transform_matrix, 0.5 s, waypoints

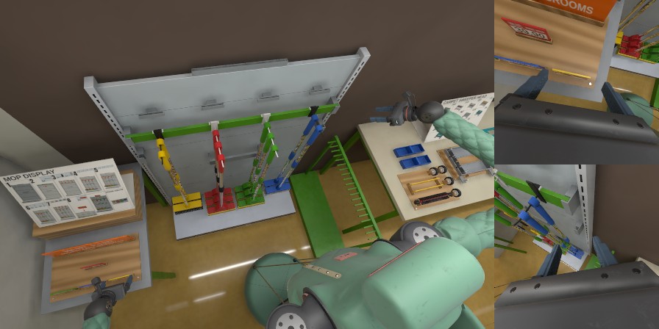R 564 -586 472, 65 30 -70, 43 -90 0, 60. L 496 751 112, 46 -12 -88, -25 -97 0, 102. Base. Camera 295 339 1355, 32 -27 -91, -48 -87 9
right matrix: 0.631 0.427 0.648 0.564 0.298 -0.904 0.305 -0.586 0.716 0.001 -0.698 0.472; gripper: 0.060
left matrix: 0.854 -0.252 0.455 0.496 -0.223 -0.968 -0.118 0.751 0.470 -0.001 -0.882 0.112; gripper: 0.102
base: 0.000 0.000 0.000

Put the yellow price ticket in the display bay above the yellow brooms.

right matrix: 0.632 0.426 0.648 0.564 0.298 -0.905 0.305 -0.586 0.716 0.000 -0.698 0.472
left matrix: 0.852 -0.262 0.453 0.489 -0.231 -0.965 -0.123 0.763 0.469 0.000 -0.883 0.103
